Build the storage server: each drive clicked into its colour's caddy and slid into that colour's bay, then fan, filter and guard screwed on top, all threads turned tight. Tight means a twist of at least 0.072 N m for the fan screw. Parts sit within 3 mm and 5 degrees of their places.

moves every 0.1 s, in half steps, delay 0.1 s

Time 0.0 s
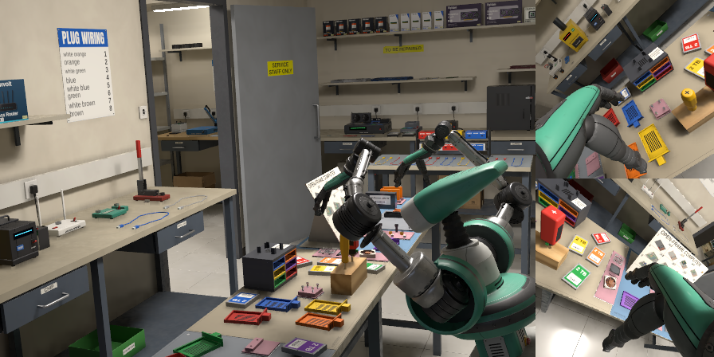C510 R620615826500600500413500549096t515488623i521606624m504606625r487607622l472604602e697625793 L545616746500600500587501450096t515512623i521394624m504394625r487393622l472396602e548598656

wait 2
Ri501500500r500489501l500498501
Ri502500500m501500500r500458494l502476507
Ri502500500m502500500r502437467l506446496
Rm502500500r503449447l507439468
Rr502477457l505461455
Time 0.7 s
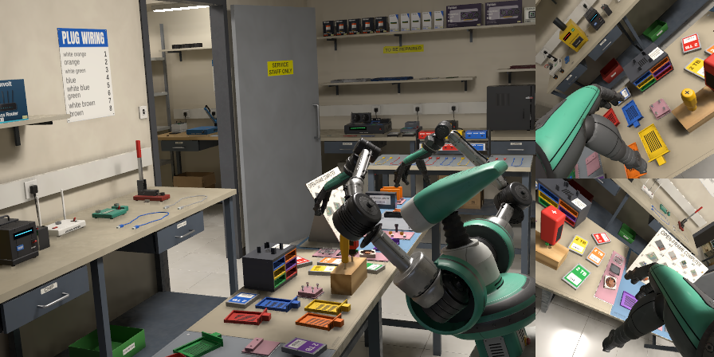C510 R620615826500600500413500549096t515488623i523605624m505606625r488550602l476562606e697625793 L545616746500600500587501450096t515512623i521394624m504394625r487393622l472396602e548598656

Rl501489465
Rl500500486
Ri501498501r500501495l500501493
R514500509500504500500t500506501i500492501m500494500 L493498486
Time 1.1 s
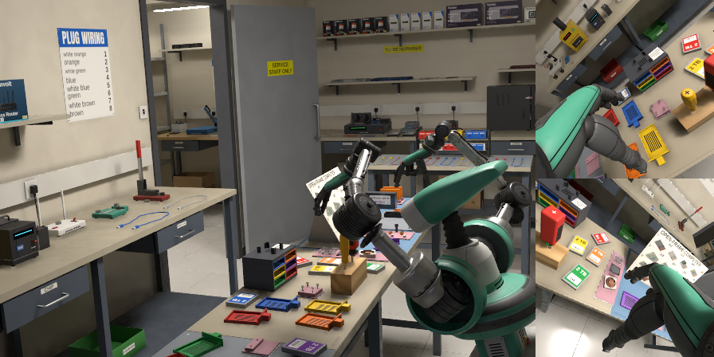C510 R620615826500600500413500549096t515488623i523606624m506606625r490539570l478538563e697625793 L545616746500600500587501450096t515512623i521394624m504394625r487393622l472396602e548598656

R533500524500510500500t500511501i500493501m500488500 L481494465
R558498542500516500500t500508501i500495500m500489500 L467492441
R575498556500522500500t500506500i500496500m500495500e522508485 L456488424
R591500566500526500500t500508501i500496501m500497500e529496472 L447486410
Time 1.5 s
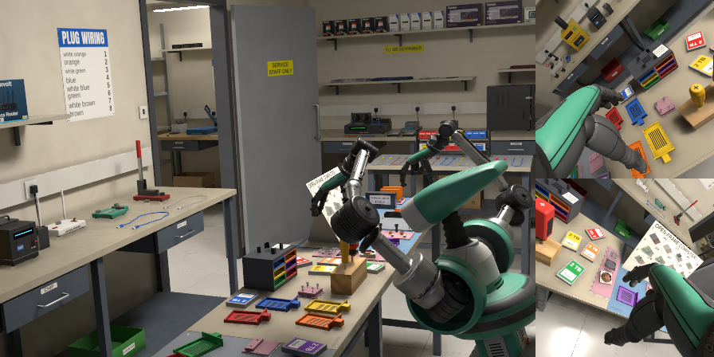C510 R629615833500600499417500556084t515497624i523597625m506595625r490540566l478539559e699628792 L540615737500600501587501451096t515512623i521394624m504394625r487393622l472396602e544601646

R602498573500530498500t501525500i500488501m500489499r500500497l501501498e525494473 L443484399e485522412
R606498576500530498500t500505500i500499500m500498500r500500499l501500500e517496481 L440484394e490528411
R605500578500532498500t500493499m500502500r500500501 L439484393e493530416
R605500580502532499500 L439486393e498534421
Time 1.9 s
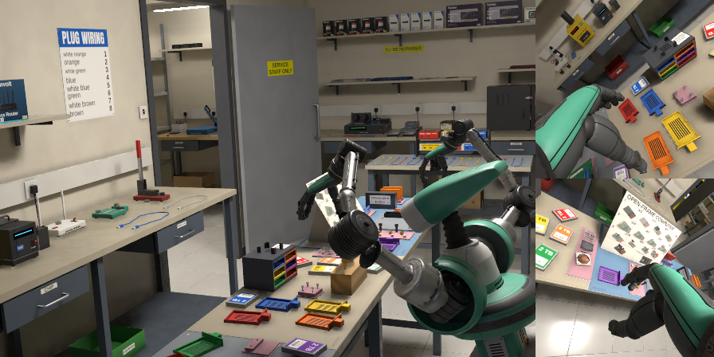C510 R650615849500600499431500572064t515511625i523591626m506590625r490540565l479539558e703627788 L528612716500600501587501451096t515512623i521394624m504394625r487393622l472396602e542607627

R607498580502530499500r500500501 L439484393e503534427
R604500575500530498500m500501500 L439486393e505534435
R600498575500530498500 L440484396e507532442
R591498568502528499500 L443486402e507530450
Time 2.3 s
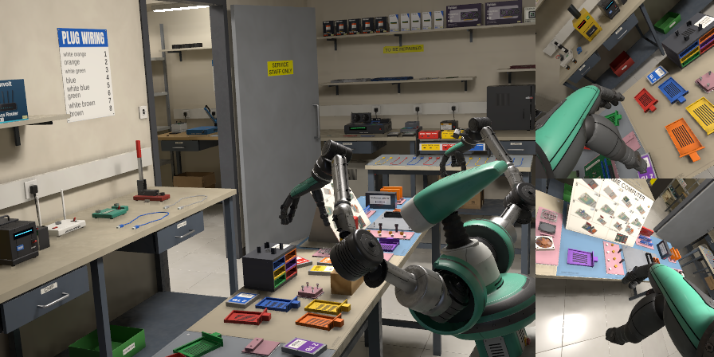C510 R671615865499600499448501586079t515500624i523594626m506593625r490540566l479539559e701623788 L515609694500600500587500451096t515512623i521394624m504394625r487393622l472396602e542614613

R579498559502524499500 L447486410e510524459
R565498548502518499500 L455488422
R550498540503516497500 L462490434
R531496526 L469492448
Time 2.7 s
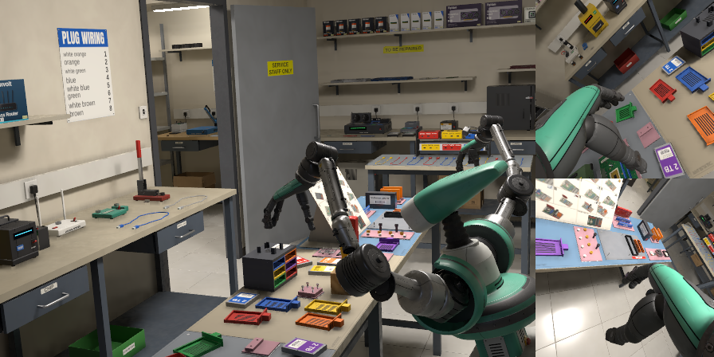C510 R687615877499600499462501593079t515500624i523594626m506594625r490540566l479539559e694616790 L505607675500600500587500451096t515512623i521394624m504394625r487393622l472396602e544619606

R513498513502504499500 L475494459
L485496474500502500500
hold
hold
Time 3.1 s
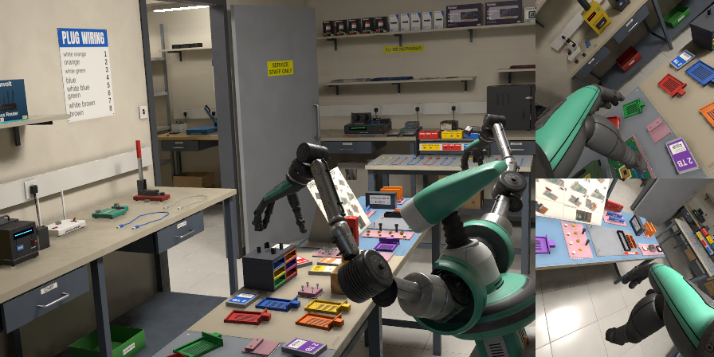C510 R690615879500600500466500594079t515500624i523594626m506594625r490540566l479539559e693615791 L500606668500600500587500450096t515512623i521394624m504394625r487393622l472396602e544620604

hold
hold
R500496498 L500496500
R502488499e500490502 L502488499e497492503
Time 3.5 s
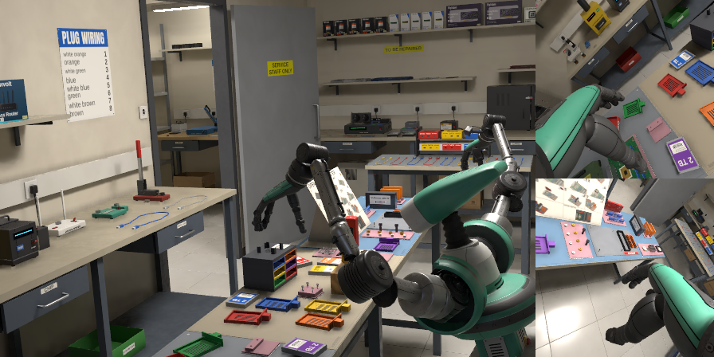C510 R690615879500600500466500594079t515500624i523594626m506594625r490540566l479539559e693615791 L500606668500600500587500450096t515512623i521394624m504394625r487393622l472396602e544620604

R504478499e504482501 L505478497e497486505
R504470499500500502500e510474500 L505468497e497478503
R504464499e515468499 L502462499e499468504
R502456499e517460498 L502456499500500502500e503460503
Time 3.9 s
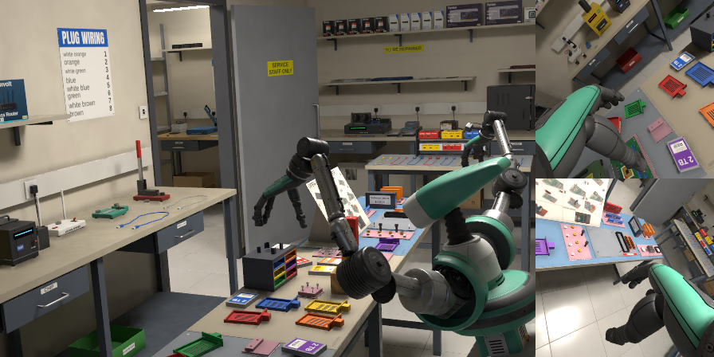C510 R690610879499600500466500594079t515500624i523594626m506594625r490540566l479539559e694610791 L501600667500600500587500450096t515512623i521394624m504394625r487393622l472396602e544615605

R500450500e511452498 L502450499e503454503
R500444500e502444499 L500444500e504452509
R500444500e501442496 L498444500e504450509
R500450500e507450496 L500452502e505454505
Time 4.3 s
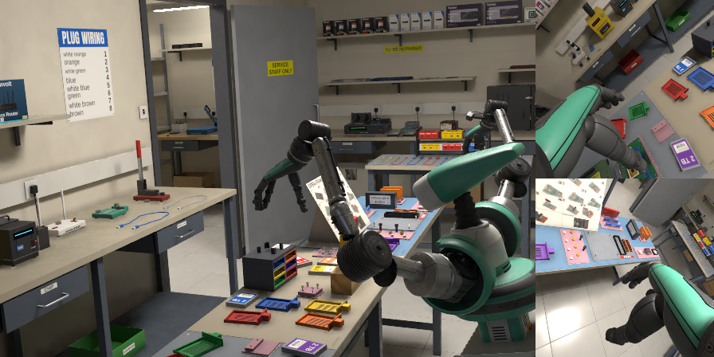C510 R691599879499600500466500594079t515500624i523594626m506594625r490540566l479539559e695598790 L502589667499600500587501450096t515512623i521394624m504394625r487393622l472396602e545605607

R500452500e509452496 L500454500e505456503
R500454500e509452496 L500456500e506456501
R500456502e509454496 L500456500e506456501
R500456502e509454498 L500456500e506456501
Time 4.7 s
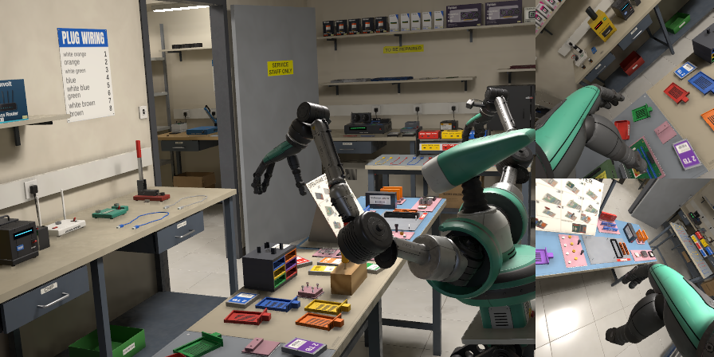C510 R691589879499600500466500594079t515500624i523594626m506594625r490540566l479539559e697588790 L502579667499600500587501450096t515512623i521394624m504394625r487393622l472396602e546595608

R500454502e507452497 L500454500e506454501
R500454500e507452497 L500454502e506456501
R500452500e505450497 L500454502e505456503
R500452502e505450497 L498454500e505456503
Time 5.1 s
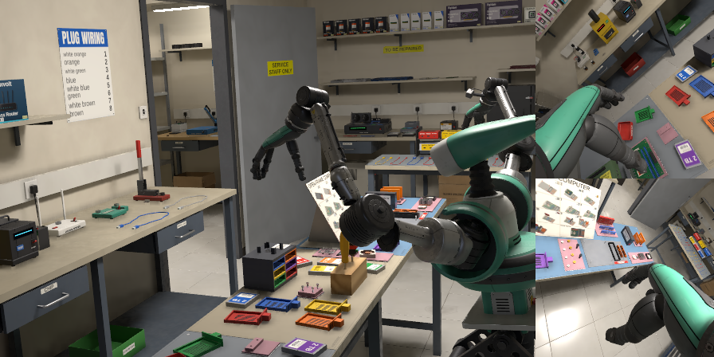C510 R691579879499600500466500594079t515500624i523594626m506594625r490540566l479539559e698577789 L502569667499600500587501450096t515512623i521394624m504394625r487393622l472396602e547585609

R498452501e505450497 L498456500e505456503
R498454500e505452497 L498454500e505456503
R500458500e507456497 L498458501e505458503
R500458502e505456497 L500460502e503460503
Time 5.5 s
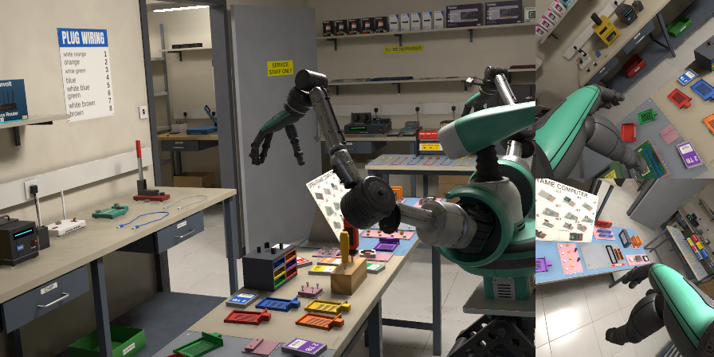C510 R690569879499600500466500594079t515500624i523594626m506594625r490540566l479539559e699567789 L501560667499600500587501450096t515512623i521394624m504394625r487393622l472396602e548576609

R498454501e500452498 L500456500e503458505
R498454501e500452498 L498456500e503458507
R498454500e500452498 L498456501e503458507
R500458500e502456499 L498458501e503460505
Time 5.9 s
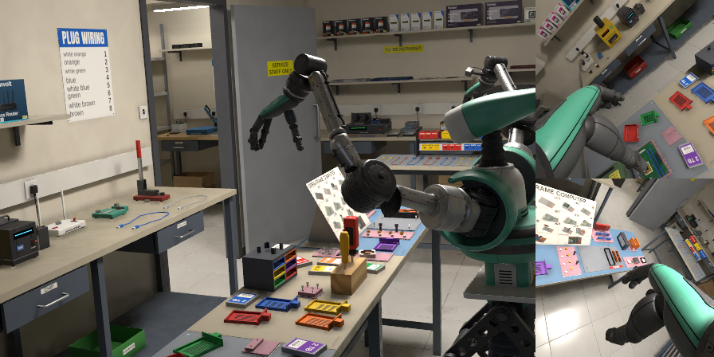C510 R690560879499600500466500594079t515500624i523594626m506594625r490540566l479539559e699557788 L501551667499600500587501450096t515512623i521394624m504394625r487393622l472396602e549567611

R500460502e502458499 L500460500e501462506
R500460502e502458500 L500460500500500498500e501464506
R498456501500500498500e500456500 L500458502e500462508
R498458500e502458500 L498460501e498464508
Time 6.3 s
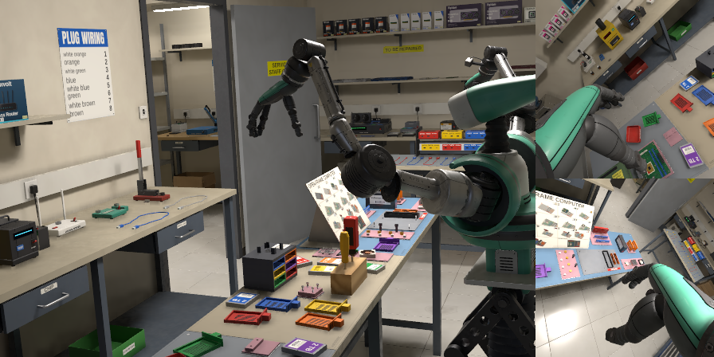C510 R690551879499600500466500594079t515500624i523594626m506594625r490540566l479539559e699548788 L501542668500600500587500450096t515512623i521394624m504394625r487393622l472396602e549559612

R498464500e506462499 L498464500e499468506
R500470500e510468500 L498470500e497472503
R500476500e512478501 L500478500e497480503
R500484500e508486502 L500486500e495490505
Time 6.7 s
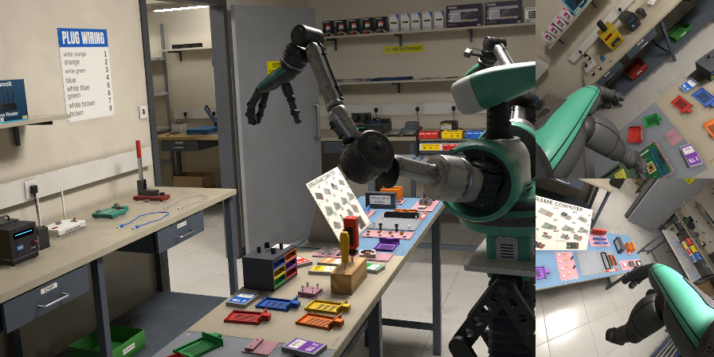C510 R690544879500600500466500594079t515500624i523594626m506594625r490540566l479539559e701541788 L500535668500600500587500450096t515512623i521394624m504394625r487393622l472396602e549553613

Re503496503 Le494500507
R500500500
hold
hold
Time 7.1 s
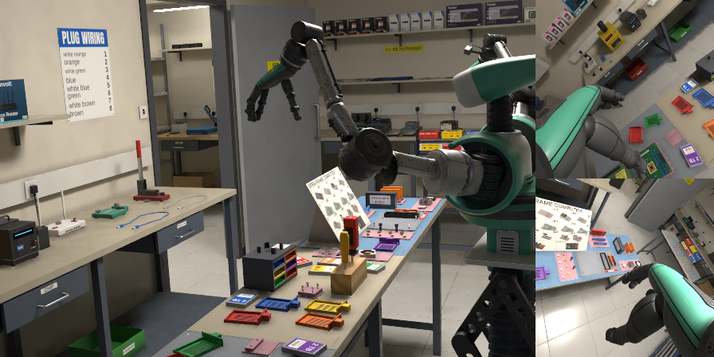C510 R690543879500600500466500594079t515500624i523594626m506594625r490540566l479539559e702541788 L500534668500600500587500450096t515512623i521394624m504394625r487393622l472396602e548553614

hold
hold
B503505503
B508513509
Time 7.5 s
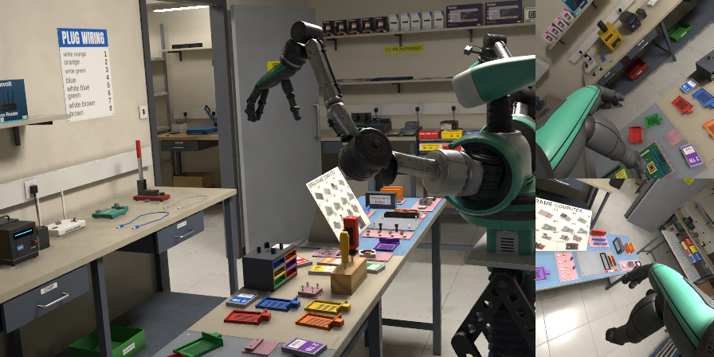C510 R689543879500600500465500594079t515500624i523594626m506594625r490540566l479539559e701541788 L500534667500600500587500451096t515512623i521394624m504394625r487393622l472396602e548553613

B514523515
B519532521
B523540526
B526546530
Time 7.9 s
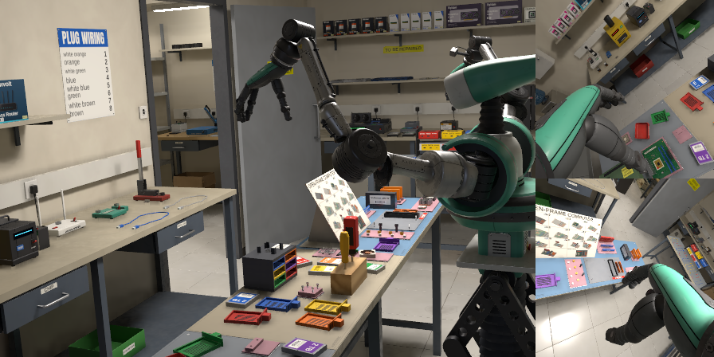C510 R665544875500600500460500592079t515500624i523594626m506594625r490540566l479539559e682541784 L489534652500600500590500456096t515512623i521394624m504394625r487393622l472396602e539553601

B529552533
B532556537
B533559539
B534560540
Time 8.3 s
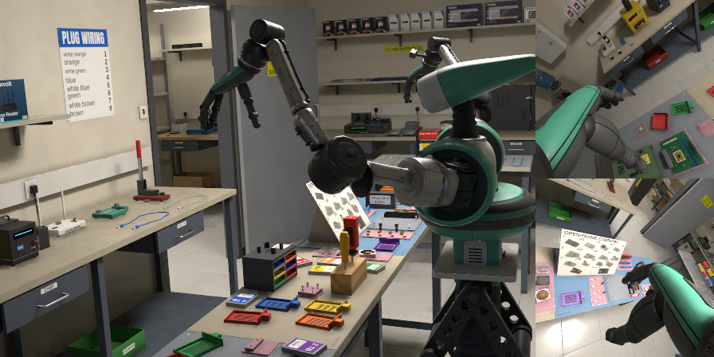C510 R622543861500600500451500587079t515500624i523594626m506594625r490540566l479539559e648541773 L470534621500600500594500465096t515512623i521394624m504394625r487393622l472396602e525553576

L497500497 B534561539
B534560539
B532557537
B530552534
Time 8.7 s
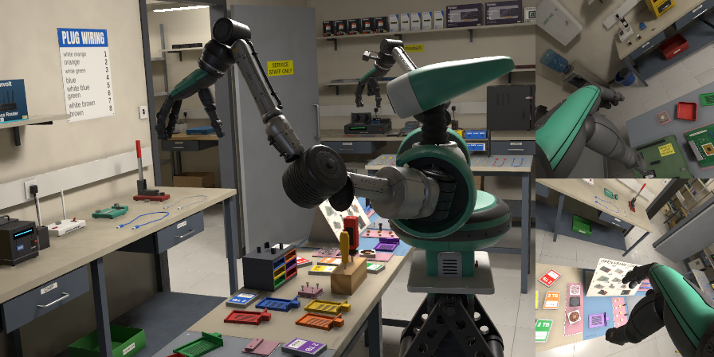C510 R576543841500600500441500581079t515500624i523594626m506594625r490540566l479539559e613541757 L452534586500600500597500476096t515512623i521394624m504394625r487393622l472396602e513553547

B526546530
B523540526
B519532521
B514523516
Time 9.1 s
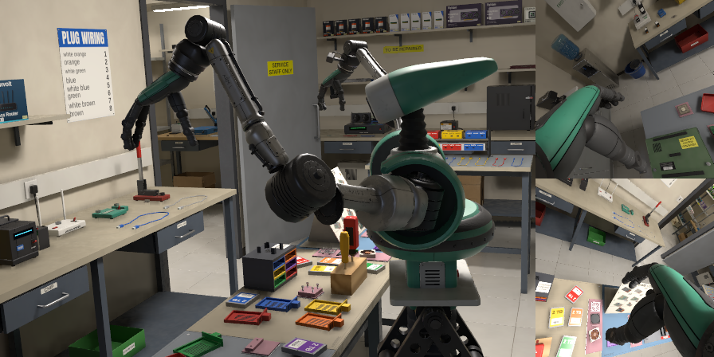C510 R546542824500600500435500576079t515500624i523594626m506594625r490540566l479539559e590541744 L443534560500600501599500484096t515512623i521394624m504394625r487393622l472396602e507553527

B508514510
hold
hold
hold
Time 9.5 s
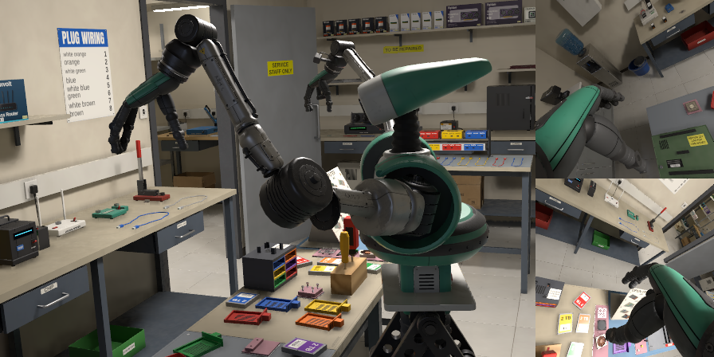C510 R540542821500600500434500575079t515500624i523594626m506594625r490540566l479539559e586541741 L442534555500600501599500486096t515512623i521394624m504394625r487393622l472396602e506553523

hold
hold
hold
R495496495
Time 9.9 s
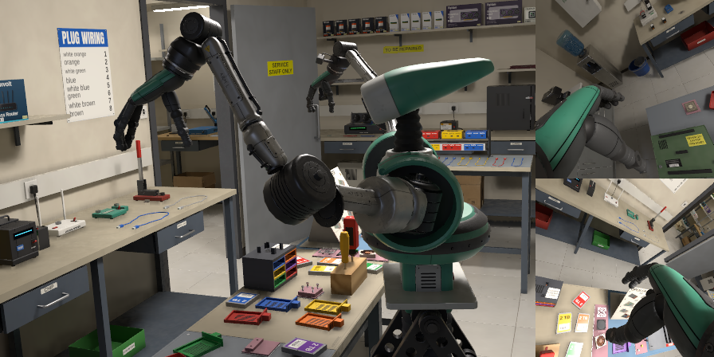C510 R541543822500600500434500575079t515500624i523594626m506594625r490540566l479539559e586541741 L442534555500600500599500486096t515512623i521394624m504394625r487393622l472396602e506553523

hold
hold
hold
R501504502
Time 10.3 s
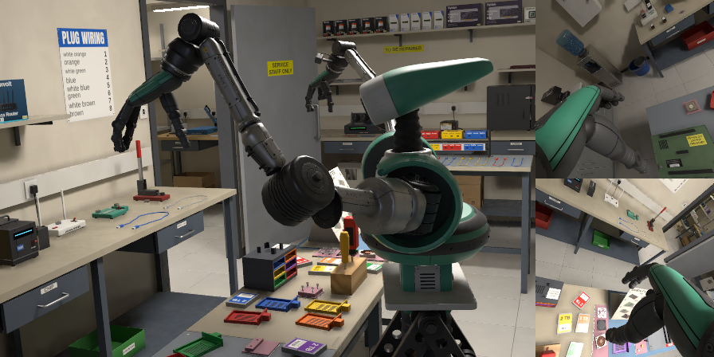C510 R541543822500600500434500575079t515500624i523594626m506594625r490540566l479539559e585541741 L442534555500600500599500486096t515512623i521394624m504394625r487393622l472396602e506553523

R502524500500506500500
R500546498500512500500
R500556498500512500500
R502554500500512500500
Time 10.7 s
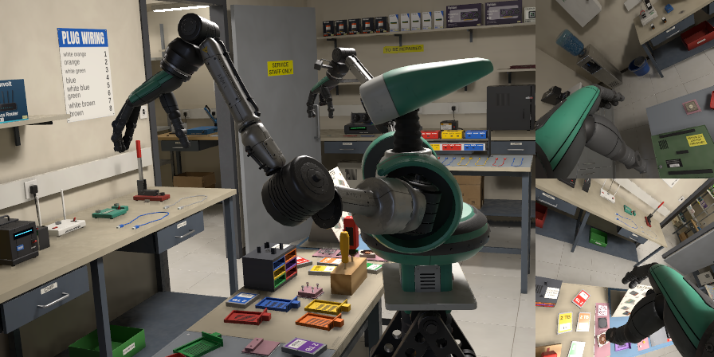C510 R541550821500600500438500579079t515500624i523594626m506594625r490540566l479539559e590551745 L442534555500600500599500486096t515512623i521394624m504394625r487393622l472396602e506553523

R501552502498512500500
R496550499499510498500
R495552497500512498500e421604514 Le500502500
R495556495500514500500
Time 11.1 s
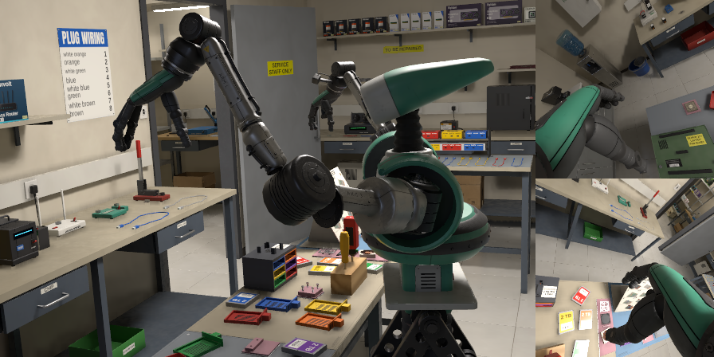C510 R540560822499600501445499584079t515500624i523594626m506594625r490540566l479539559e581571748 L443534555500600500599500486096t515512623i521394624m504394625r487393622l472396602e506553523

R502566499499516498500
R504568499499514498500
R504588499499518498500
R504610501499526498500
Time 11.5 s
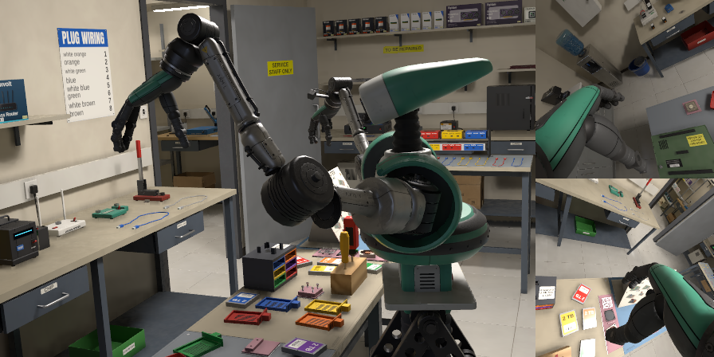C510 R541576821499600500456499590079t515500624i523594626m506594625r490540566l479539559e572588746 L442534555500600500599500486096t515512623i521394624m504394625r487393622l472396602e506553523

R504624501499528498500
R502626500499528498500
R500624500500528498500
R502622500500530498500
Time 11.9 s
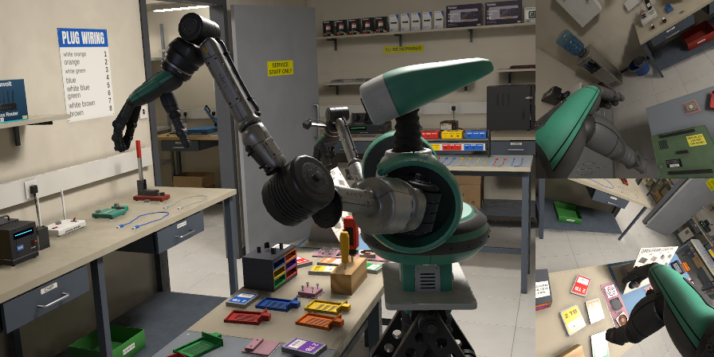C510 R541602821499600500475500597079t515500624i523594626m506594625r490540566l479539559e568608738 L442534555500600500599500486096t515512623i521394624m504394625r487393622l472396602e506553523

R502622499500530498500
R502622499500528500500
R502622499500528500500
R500622500500528500500
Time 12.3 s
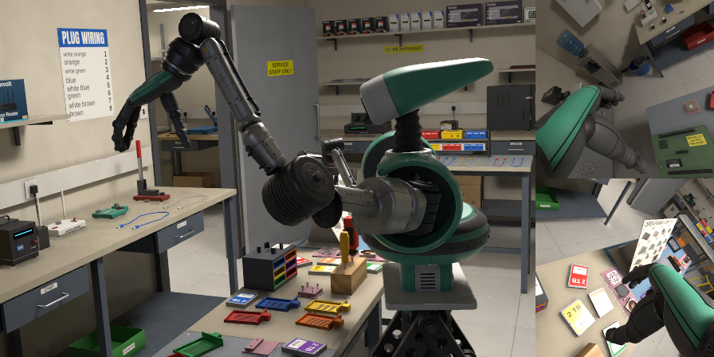C510 R542627821499600500497500600079t515500624i523594626m506594625r490540566l479539559e568621728 L442534555500600500599500486096t515512623i521394624m504394625r487393622l472396602e506553523

R500620500500528498500
R500618498500528498500e503530468
R500608498500526500500
R502596500500522500500
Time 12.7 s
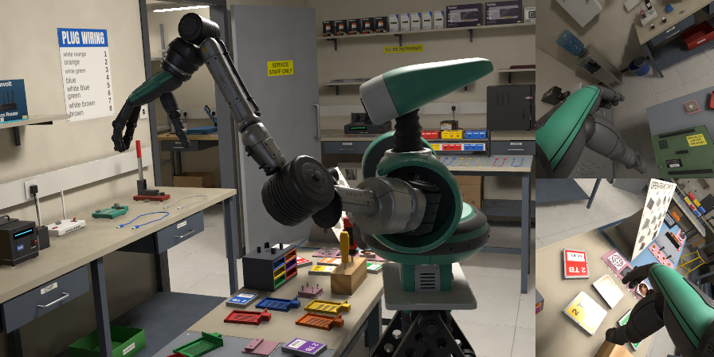C510 R542652821500600500517500599079t515500624i523594626m506594625r490540566l479539559e568628721 L442534555500600500599500486096t515512623i521394624m504394625r487393622l472396602e506553523

R500582500500518500500
R500568498500516500500
R500554498500514500500
R500540500500510500500
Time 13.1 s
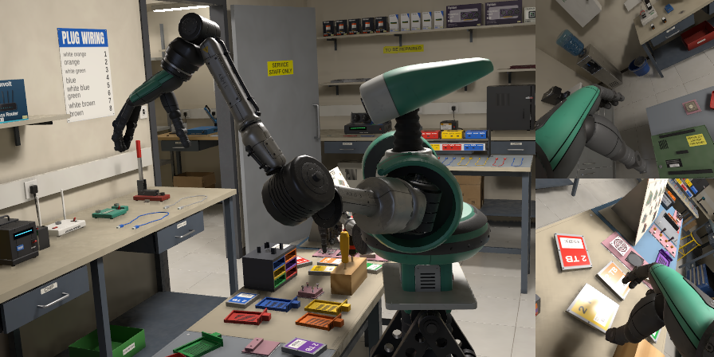C510 R542667821500600499529501596079t515500624i523594626m506594625r490540566l479539559e566630719 L442534555500600500599500486096t515512623i521394624m504394625r487393622l472396602e506553523

R500520500
R500506500
hold
hold
hold
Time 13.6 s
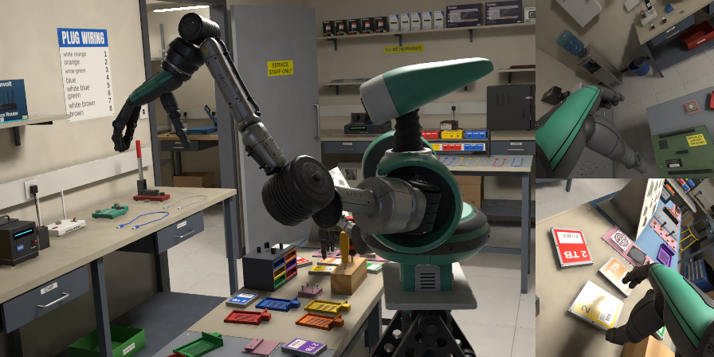C510 R542670821500600500531500595079t515500624i523594626m506594625r490540566l479539559e566630718 L442534555500600500599500486096t515512623i521394624m504394625r487393622l472396602e506553523

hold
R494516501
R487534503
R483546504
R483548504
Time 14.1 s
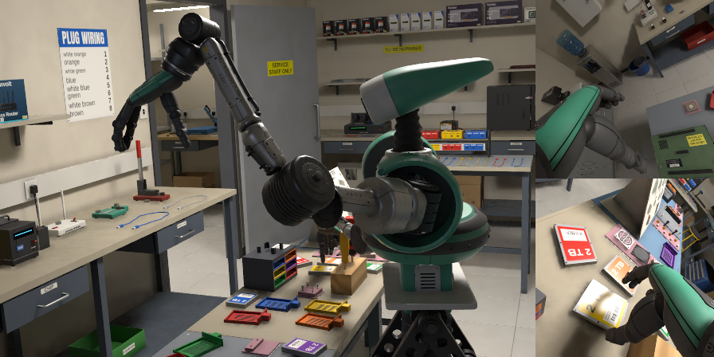C510 R540676821500600499530501595079t515500624i523594626m506594625r490540566l479539559e565629719 L442534555500600500599500486096t515512623i521394624m504394625r487393622l472396602e506553523

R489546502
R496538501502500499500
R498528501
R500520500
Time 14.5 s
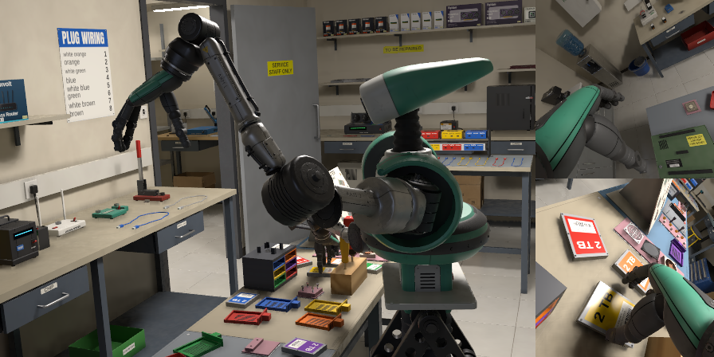C510 R538684822500600500530499595081t514498624i523594626m506594625r490540566l479539559e564628720 L442534555500600500599500486096t515512623i521394624m504394625r487393622l472396602e506553523

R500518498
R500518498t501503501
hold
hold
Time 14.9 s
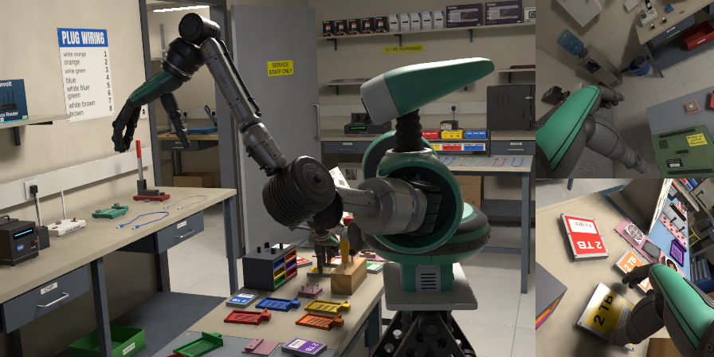C510 R538684822500600500530500595082t514497624i523594626m506594625r490540566l479539559e563627720 L442534555500600500599500486096t515512623i521394624m504394625r487393622l472396602e506553523

R501496496t502504501
R501474496t502505501
R500454500
R500444500t500501500
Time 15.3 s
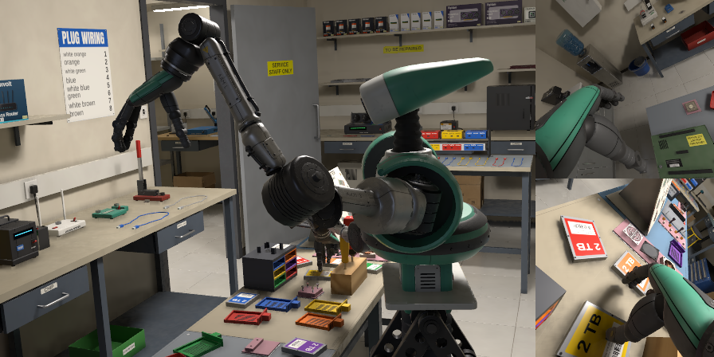C510 R538679822500600500530500595078t516501625i523594626m506594625r490540566l479539559e564628719 L442534556500600500599500486096t515512623i521394624m504394625r487393622l472396602e506553523

R500450498t499499500
R500462498t499498500
R500480500
hold
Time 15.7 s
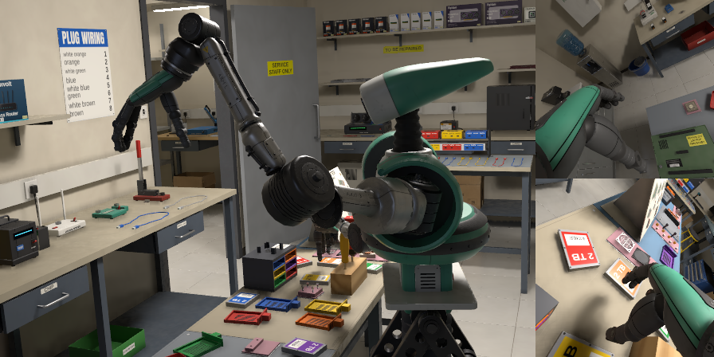C510 R538671822500600500531499595079t515500625i523594626m506594625r490540566l479539559e564628719 L442534555500600500599500486096t515512623i521394624m504394625r487393622l472396602e506553523

hold
hold
R500480500500488500500
R500462498500476500500
